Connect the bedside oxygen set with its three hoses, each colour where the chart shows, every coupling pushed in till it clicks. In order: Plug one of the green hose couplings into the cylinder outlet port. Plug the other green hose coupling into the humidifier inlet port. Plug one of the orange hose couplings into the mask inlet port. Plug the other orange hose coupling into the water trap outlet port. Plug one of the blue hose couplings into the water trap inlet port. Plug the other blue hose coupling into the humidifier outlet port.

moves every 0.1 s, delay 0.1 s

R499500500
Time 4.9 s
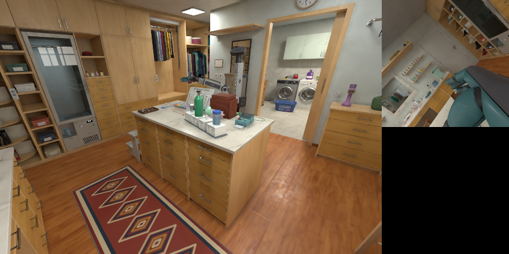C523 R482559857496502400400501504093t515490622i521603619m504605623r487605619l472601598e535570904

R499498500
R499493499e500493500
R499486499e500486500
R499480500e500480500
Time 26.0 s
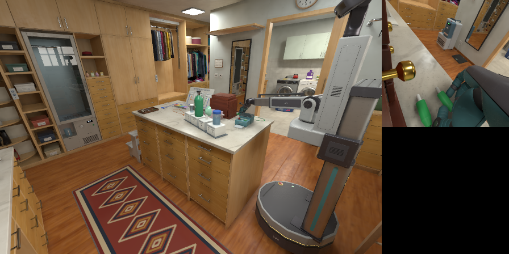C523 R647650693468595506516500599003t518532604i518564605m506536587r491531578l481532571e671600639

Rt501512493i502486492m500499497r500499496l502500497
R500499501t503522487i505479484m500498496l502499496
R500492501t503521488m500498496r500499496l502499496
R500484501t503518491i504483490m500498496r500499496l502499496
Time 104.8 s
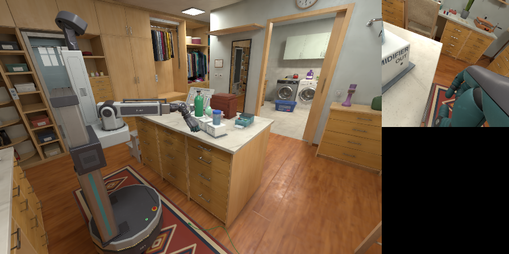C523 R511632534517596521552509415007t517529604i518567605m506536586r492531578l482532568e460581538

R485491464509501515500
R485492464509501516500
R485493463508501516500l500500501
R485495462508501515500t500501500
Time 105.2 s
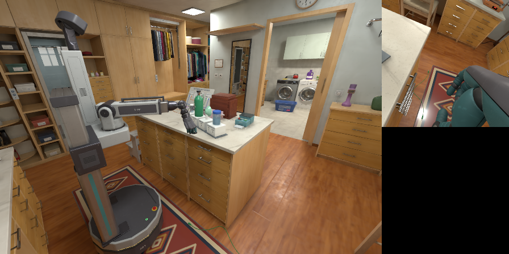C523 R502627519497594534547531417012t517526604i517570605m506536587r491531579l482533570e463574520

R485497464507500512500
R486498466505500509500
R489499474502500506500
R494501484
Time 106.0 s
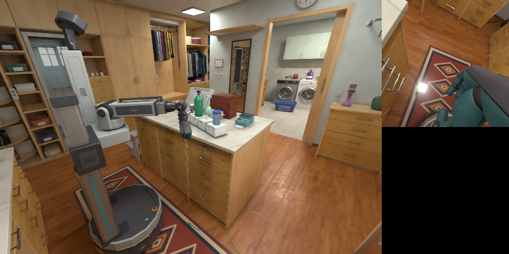C523 R493625501482588543540547421011t517527604i517570605m506536587r491531579l482532570e463571503

hold
R501503501
R501507501e501503499
R501510501e501507499
R501513500e500510499
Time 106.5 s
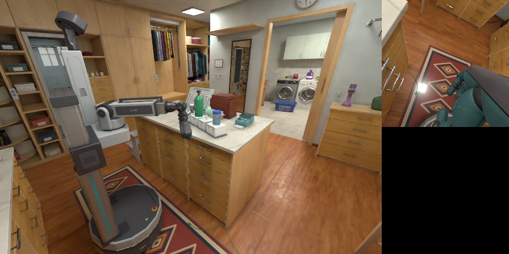C523 R493627501482588543540547421011t517527604i517570605m506536587r491531579l482532570e463573503

R500516500e500513499
R500519501e501516499
R501522501e501518500
R501524501e501520500
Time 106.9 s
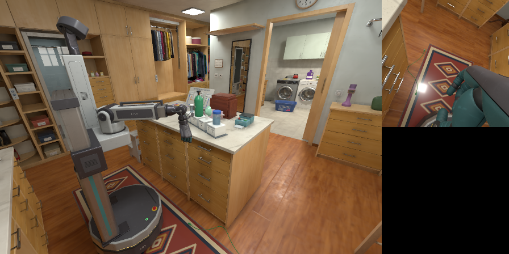C523 R493634501482588543540547421011t517527604i517570605m506536587r491531579l482532570e463581503

R501526501e500522500
R500526501e500522500
R500523501e500519499
R501520500e501516499
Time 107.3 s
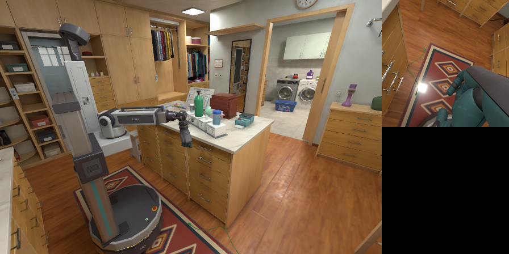C523 R493644501482588543540547421011t517527604i517570605m506536587r491531579l482532570e463591503

R501516500e501513499
R501518501e500515500
R500523501e500519500
R500521501e500517500
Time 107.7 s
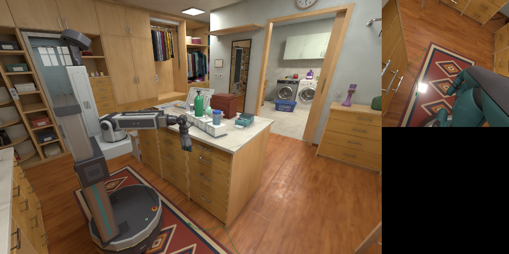C523 R493652501482588543540547421011t517527604i517570605m506536587r491531579l482532570e463599503

R501517501e500514499
R501519501e501516499
R500521500e500518499
R500522500e500519499
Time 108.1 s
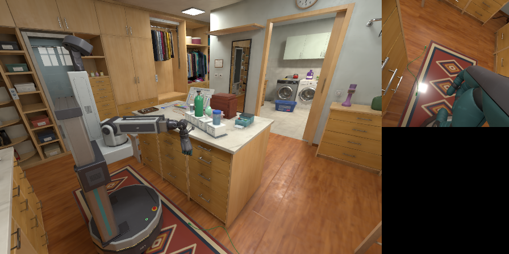C523 R493660501482588543540547421011t517527604i517570605m506536587r491531579l482532570e463607503

R501524501e501520500
R501521501e501517500
R501518501e500514499
R500517500e501514499
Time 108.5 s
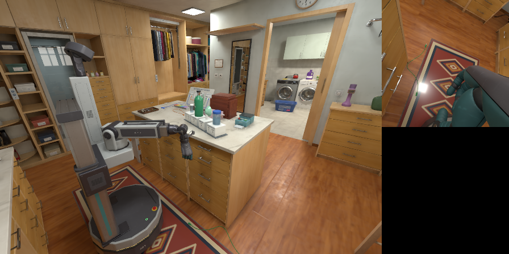C523 R493669501482588543540547421011t517527604i517570605m506536587r491531579l482532570e463616503

R500519500e500516499
R500522501e500519500
R501522501e501519500
R501523501e501519499
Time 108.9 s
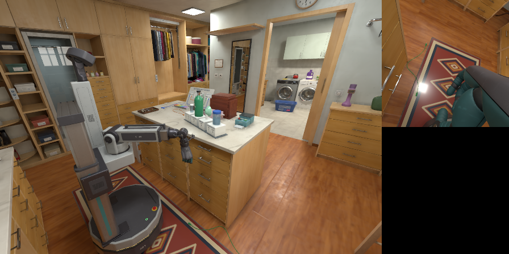C523 R493677501482588543540547421011t517527604i517570605m506536587r491531579l482532570e463624503

R501521500e501517499
R500518500e500515499
R500520501e500517500
R500523501e500519500
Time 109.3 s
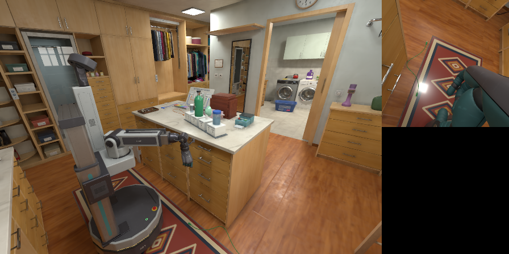C523 R493686501482588543540547421011t517527604i517570605m506536587r491531579l482532570e463633503

R501521501e501517499
R501519500e500516499
R501521500e501518499
R500522501e500519500
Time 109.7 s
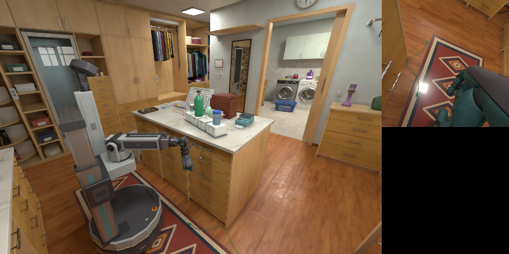C523 R493694501482588543540547421011t517527604i517570605m506536587r491531579l482532570e463641503

R500523501e500520500
R500524501e500520499
R501522500e501518499
R501520500e501516499
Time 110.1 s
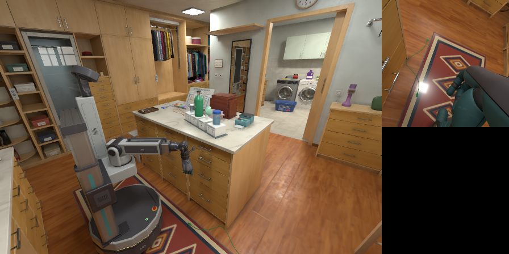C523 R493704501482588543540547421011t517527604i517570605m506536587r491531579l482532570e463651503

R500518500e501515499
R500520501e501517499
R501521501e501518499
R501522501e501519500
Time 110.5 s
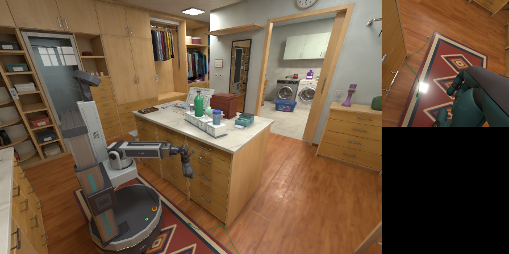C523 R493712501482588543540547421011t517527604i517570605m506536587r491531579l482532570e463659503

R500523500e500519500
R500520500e500516499
R501517500e500514499
R501515501e501513500
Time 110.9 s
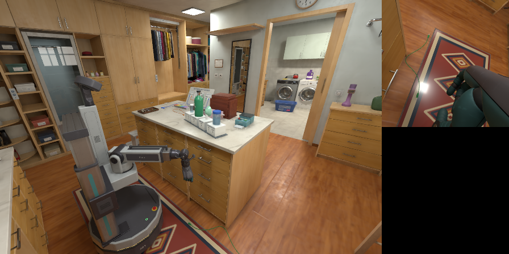C523 R493720501482588543540547421011t517527604i517570605m506536587r491531579l482532570e463667503

R500513501e501511499
R500509501
R501506500e500502499
hold
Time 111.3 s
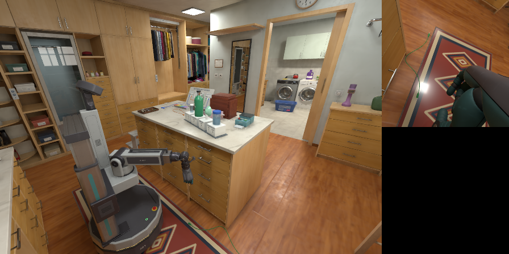C523 R493724501482588543540547421011t517527604i517570605m506536587r491531579l482532570e463671503

hold
hold
R500502501
R500504501e500501500
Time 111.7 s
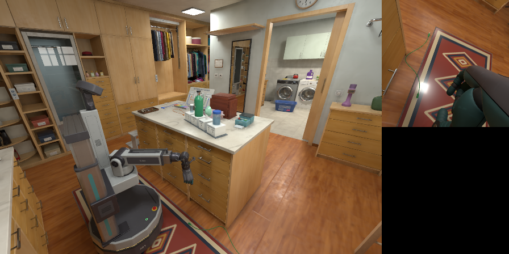C523 R493725501482588543540547421011t517527604i517570605m506536587r491531579l482532570e463671503

R500509500e501506499
R500514500e500510499
R501519501e501515500
R501524501e501520500
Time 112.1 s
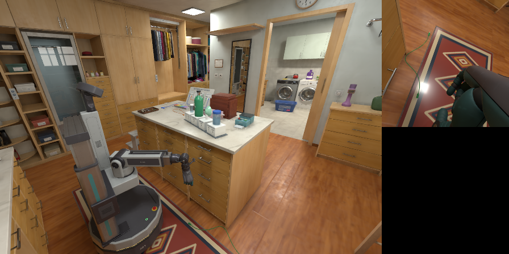C523 R493730501482588543540547421011t517527604i517570605m506536587r491531579l482532570e463676503

R500527500e500523499
R500526500e500522499
R500523501e500520500
R500523501e500520500
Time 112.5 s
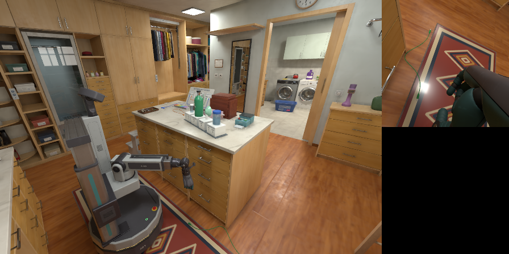C523 R493741501482588543540547421011t517527604i517570605m506536587r491531579l482532570e463686503

R500524500e500520499
R501522500e501518499
R501520500e501516499
R500518501e501515499
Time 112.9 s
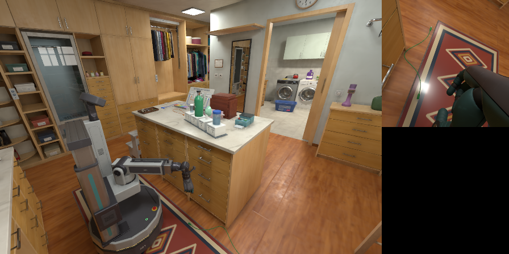C523 R493750501482588543540547421011t517527604i517570605m506536587r491531579l482532570e463695503

R500519501e500516500
R500521500e500518500
R500523500e500520499
R500524500e500520499
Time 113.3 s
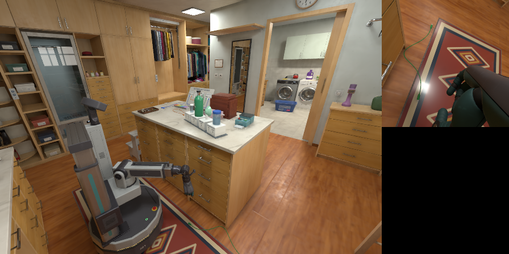C523 R493758501482588543540546421011t517527604i517570605m506536587r491531579l482532570e463704503

R501520501e501517500
R501521501e501518500
R500523500e500520499
R500522500e501519499
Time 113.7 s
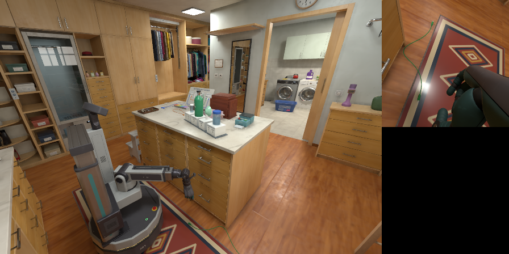C523 R493768501482588543540547421011t517527604i517570605m506536587r491531579l482532570e463713503

R500517500e500515499
R500512500
Re501503500
R501503501
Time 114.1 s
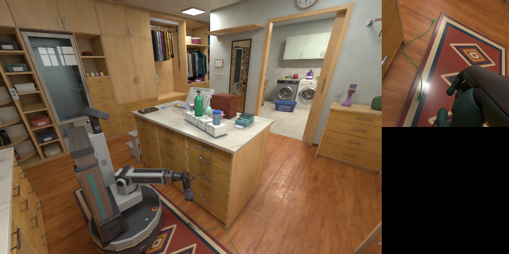C523 R493772501482588543540546421011t517527604i517570605m506536587r491531579l482532570e463718503

hold
hold
hold
R502502500500497500500
R504502499500494500500
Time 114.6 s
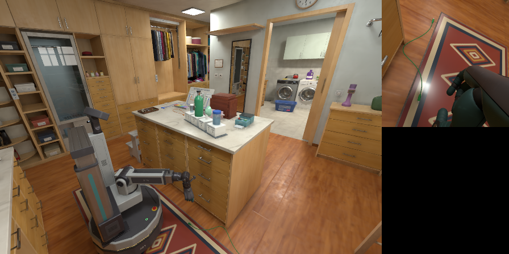C523 R493772501482588543540547421011t517527604i517570605m506536587r491531579l482532570e463718503

R506502499500490499500
R507502499500485497500
R507503499500483496500
R507503498500483495500
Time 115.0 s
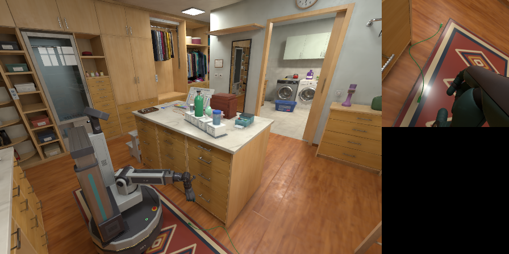C523 R495772500477589539555545430011t517527604i517570605m506536587r491531579l482532570e464719501

R507504498500483495500
R507506498500483494500
R508507498499483494500
R508508497499483493500
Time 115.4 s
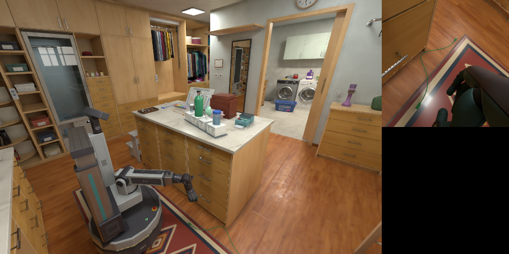C523 R498774499474591532575540447011t517527604i517570605m506536587r491531579l482532570e464721499

R509510497499483493500
R510512497499483493500
R511515497499483493500
R510517497499484493500
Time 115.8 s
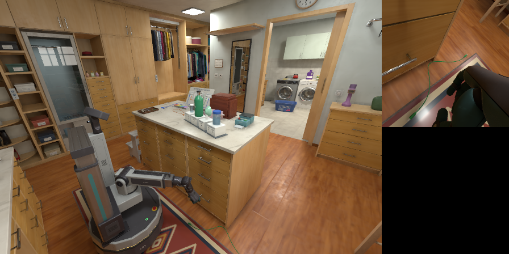C523 R502778497476594523590531468011t517527604i517570605m506536587r491531579l482532570e464726495

R510519497499484493500
R509523498500483493500
R508526498500483494500
R507529498500483494500
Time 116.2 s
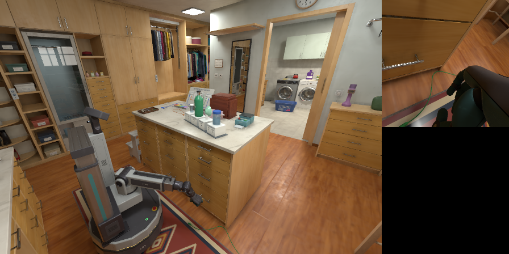C523 R507787496480597517597521493011t517527604i517570605m506536587r491531579l482532570e466734491

R505532500500483495500
R503535501500483496500
R501537501501483497500
R499539502502483497500
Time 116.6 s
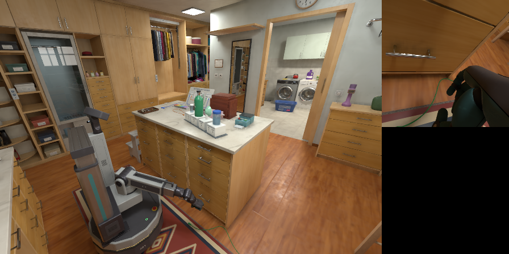C523 R509801495483598511597515519011t517527604i517570605m506536587r491531579l482532570e468747487

R496541503503483498500
R494541504503484499500
R493541504504486500500
R491541504504486501500
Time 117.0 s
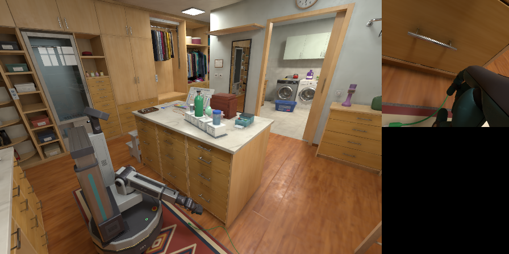C523 R507818497482598511590511543011t517527604i517570605m506536587r491531579l482532570e470763482

R490541504505486501500
R490540504506486500500
R490540503507486500500
R490538502507485501500
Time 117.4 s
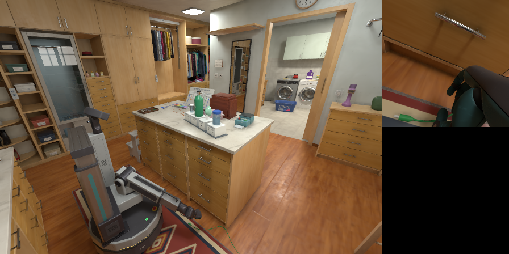C523 R503836499479597515578507562011t517527604i517570605m506536587r491531579l482532570e472780478

R491533502507487501500
R492527502506490501500
R495519501504493501500
R497511501502495500500
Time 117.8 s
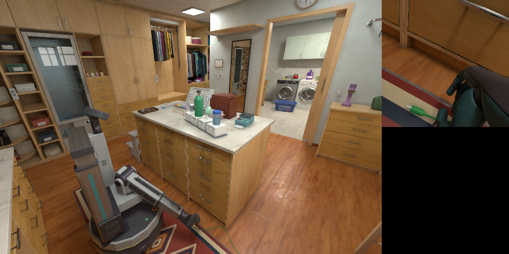C523 R499849500475595520566501576011t517527604i517570605m506536587r491531579l482532570e475793474

R499505501501498500500
hold
hold
R496508503
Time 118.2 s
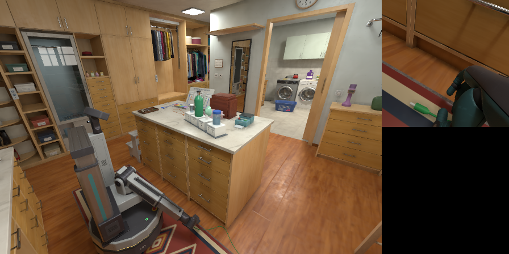C523 R498850500475594521563500577011t517527604i517570605m506536587r491531579l482532570e476794474

R491515507
R488522511
R487527512
R489527510
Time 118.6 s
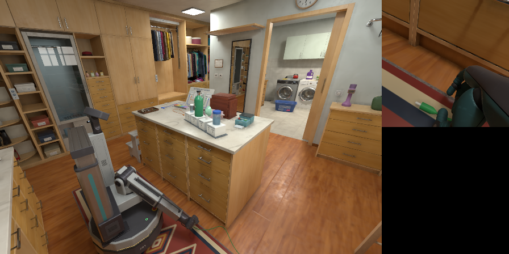C523 R495857504475594521563500577011t517527604i517570605m506536587r491531579l482532570e472801477

R491523507
R494519504
R497516502499500500500
R499513501
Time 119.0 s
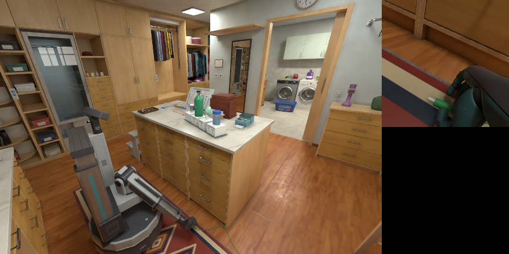C523 R491866507475594521563500577011t517527604i517570605m506536587r491531579l482532570e470808479

R500510501
R500506500
hold
hold
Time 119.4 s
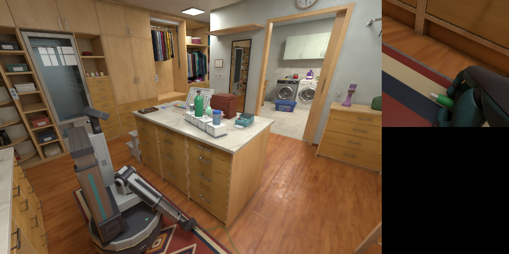C523 R491869507475595521563500577011t517527604i517570604m506536587r491531579l482532570e470810480

R500504500t501506498i501494498m500499498r500499497l501500499
R500505500t502516494i503485493m500498496r500499496l501499496
Rt503524488i505477486m500498496
Rt503524488i505478486m500498496r500499496l501499496
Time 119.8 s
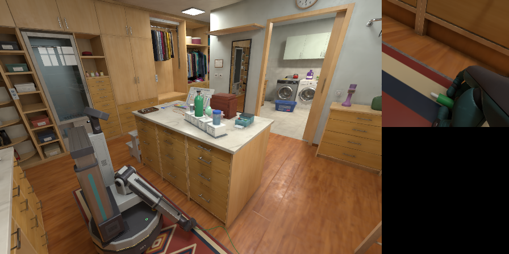C523 R491870507475595520563500577000t519535601i519561601m507535584r492531576l482532568e470811480

Rt502522488i504482489m500498496r500499496l502499496
Rt502523487i503484492m500498496r500499496
Rt502523485i503483491m500499496r500499496l501500496
R500502500t502523484i504482489m500499496r500499496l501499496
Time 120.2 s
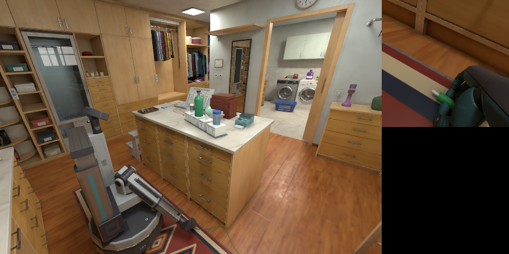C523 R491870507475595520563500577000t519537603i519559601m507532579r492530572l484531563e470810480

R500496500t502522483i504481486m500499496r500499496
R500487500m500499496r500499496l500500497
R501478499t502520484i504481487m500499496r500499496
R501473498t501516487i503485490m500500496r500500496l500500498
